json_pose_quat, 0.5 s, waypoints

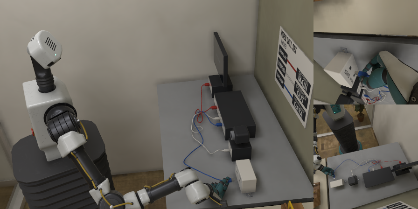R 587 -409 51, 88 47 -1, -1 0 -100, 2, tips 16 34 125, 16 58 126, 6 44 67, -10 41 60, -22 40 54. Base. Camera 26 -1292 1192, 26 78 -57, 92 -38 -10
{"arm": {"position": [0.587, -0.409, 0.051], "rotation": [0.605, -0.606, 0.368, -0.362], "gripper": 0.002, "thumb": [0.016, 0.034, 0.125], "index": [0.016, 0.058, 0.126], "middle": [0.006, 0.044, 0.067], "ring": [-0.010, 0.041, 0.060], "little": [-0.022, 0.040, 0.054]}, "base": [0.000, 0.000, 0.000]}

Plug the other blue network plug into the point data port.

{"arm": {"position": [0.601, -0.414, 0.041], "rotation": [0.606, -0.605, 0.369, -0.361], "gripper": 0.000, "thumb": [0.017, 0.040, 0.123], "index": [0.017, 0.052, 0.124], "little": [-0.021, 0.040, 0.054]}, "base": [0.000, 0.000, -0.001]}
